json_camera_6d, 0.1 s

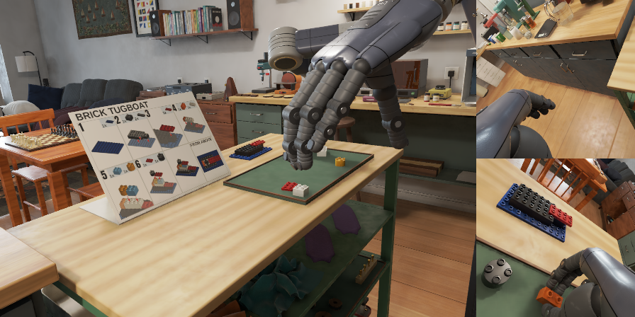R 228 -38 1364, 6 96 28, -66 -18 73, 18, tips 15 30 124, 23 64 125, 6 61 125, -10 40 66, -22 39 60. L 111 -14 374, 6 96 29, 96 -13 23, 96, tips 15 12 123, 21 -106 124, 4 -106 125, -13 -107 122, -28 -104 102. Base. Camera 396, -6 -96 -29
{"right": {"position": [0.228, -0.038, 1.364], "rotation": [-0.752, 0.227, -0.619, -0.657, -0.179, 0.733], "gripper": 0.018, "thumb": [0.015, 0.030, 0.124], "index": [0.023, 0.064, 0.125], "middle": [0.006, 0.061, 0.125], "ring": [-0.010, 0.040, 0.066], "little": [-0.022, 0.039, 0.060]}, "left": {"position": [0.111, -0.014, 0.374], "rotation": [-0.260, -0.264, 0.929, 0.964, -0.129, 0.233], "gripper": 0.096, "thumb": [0.015, 0.012, 0.123], "index": [0.021, -0.106, 0.124], "middle": [0.004, -0.106, 0.125], "ring": [-0.013, -0.107, 0.122], "little": [-0.028, -0.104, 0.102]}, "base": [0.000, 0.000, 0.000]}

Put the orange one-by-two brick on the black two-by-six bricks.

{"right": {"position": [0.228, -0.038, 1.364], "rotation": [-0.752, 0.227, -0.619, -0.657, -0.179, 0.733], "gripper": 0.010, "thumb": [0.015, 0.034, 0.124], "index": [0.023, 0.060, 0.125], "middle": [0.006, 0.056, 0.125], "ring": [-0.010, 0.040, 0.066], "little": [-0.021, 0.039, 0.059]}, "left": {"position": [0.111, -0.014, 0.374], "rotation": [-0.260, -0.265, 0.929, 0.964, -0.129, 0.233], "gripper": 0.096, "thumb": [0.015, 0.012, 0.123], "index": [0.021, -0.106, 0.124], "middle": [0.004, -0.106, 0.125], "ring": [-0.013, -0.107, 0.122], "little": [-0.028, -0.104, 0.102]}, "base": [0.000, 0.000, 0.000]}
